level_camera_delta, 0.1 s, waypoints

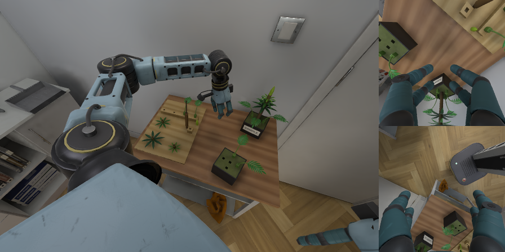R 305 386 8, 0 100 1, -98 0 -20, 112, tips 19 -66 131, 19 66 131, -19 66 131, -19 -66 131. L 139 446 460, 20 98 1, -26 4 97, 30, tips 19 23 131, 19 -23 131, -19 -23 131, -19 23 131. Base. Head 49 50. Camera 636, 0 76 65, 100 0 0

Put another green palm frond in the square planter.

R500500500499500500500m500500500r500500500 L440510570502456502501t500500500i500500500m500500500r500499499 B500500500 E498500
